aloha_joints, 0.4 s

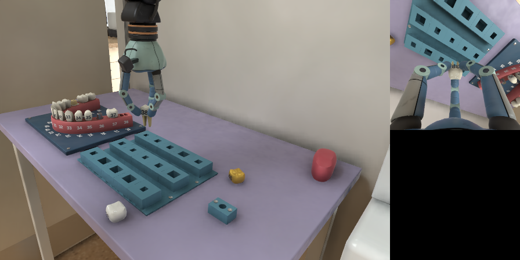R joints 4 13 102 1 55 -96, 450 -34 129, 0 0 -100, -3 100 0, 27, tips 0 -17 146, 15 9 147, -25 14 148. Torso joints 198. Base. Camera 94 -510 335, 68 62 -40, 68 -73 4
[0.072, 0.233, 1.774, 0.011, 0.955, -1.674, 0.19, 0.000, -0.017, 0.146, 0.015, 0.009, 0.147, -0.025, 0.014, 0.148, 0.198, 0.000, 0.000, 0.000]

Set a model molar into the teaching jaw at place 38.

[-0.109, 0.297, 1.674, -0.024, 0.983, -1.774, 0.08, 0.000, -0.015, 0.146, 0.011, 0.009, 0.145, -0.018, 0.011, 0.146, 0.198, 0.000, 0.000, 0.000]
